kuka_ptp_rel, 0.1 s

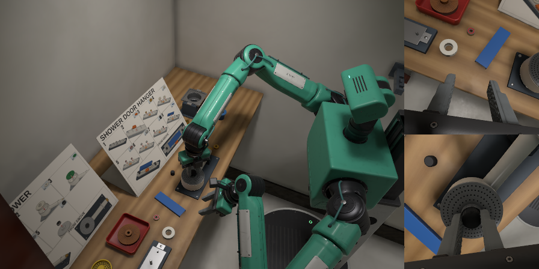R joints 116 2 -119 83 -59 69 124, 584 70 91, 1 -1 -100, -82 -57 0, 24. L joints 59 53 -43 138 -126 103 63, 514 242 143, 63 -2 -78, -2 -100 1, 44. Torso joints 544. Camera 471 818 1100, 8 -68 -72, -98 -17 5

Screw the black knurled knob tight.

R: PTP_REL {A1 1.05, A2 -0.69, A3 -1.53, A4 -0.07, A5 1.81, A6 -1.06, A7 10.81}
R: GRIP(0.0)
